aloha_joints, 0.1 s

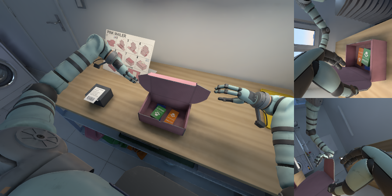R joints 42 19 -5 70 149 -100 -63, 516 -65 1041, 10 88 -47, -30 47 83, 51, tips 12 7 104, 17 71 105, 3 71 105. L joints 34 66 -14 86 149 -103 -78, 480 331 1017, 43 -29 -85, 46 89 -7, 52, tips 12 -7 105, 17 -72 105, 3 -71 105. Torso joints 286. Base. Head 27 46. Camera 108 38 1410, 56 32 -76, 45 -89 -4
[0.593, 1.148, -0.240, 1.505, 2.596, -1.804, -1.366, 0.64, 0.012, -0.007, 0.105, 0.017, -0.072, 0.105, 0.003, -0.071, 0.105, 0.740, 0.339, -0.091, 1.227, 2.608, -1.745, -1.094, 0.63, 0.012, 0.007, 0.104, 0.017, 0.071, 0.105, 0.003, 0.071, 0.105, 0.286, 0.000, 0.000, 0.000, 0.469, 0.796]

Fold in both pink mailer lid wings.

[0.592, 1.120, -0.200, 1.456, 2.643, -1.870, -1.497, 0.64, 0.013, -0.007, 0.105, 0.017, -0.072, 0.105, 0.003, -0.071, 0.105, 0.785, 0.366, -0.114, 1.215, 2.594, -1.820, -1.134, 0.64, 0.013, 0.007, 0.104, 0.017, 0.071, 0.105, 0.003, 0.071, 0.105, 0.286, 0.000, 0.000, 0.000, 0.469, 0.796]
